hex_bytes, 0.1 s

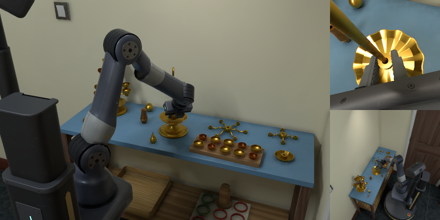R 29 691 1291, -18 74 65, 96 0 27, 24. Base. Camera 774, -1 46 89, 100 1 0

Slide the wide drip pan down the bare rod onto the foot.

7BF7FA843800800800FFF800800800
